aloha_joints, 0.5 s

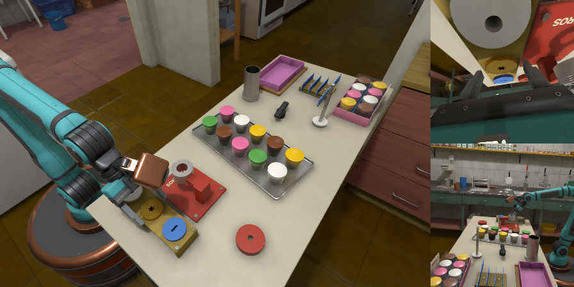R joints 8 -19 121 0 40 0, 590 -75 61, 61 -9 -79, 14 99 0, 80. Base. Camera 898 -290 642, -31 61 -73, 91 41 -4
[0.142, -0.330, 2.108, 0.002, 0.704, 0.000, 0.73, 0.000, 0.000, 0.000]

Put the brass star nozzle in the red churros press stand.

[0.142, -0.329, 2.108, 0.002, 0.705, -0.001, 0.51, 0.000, 0.000, 0.000]
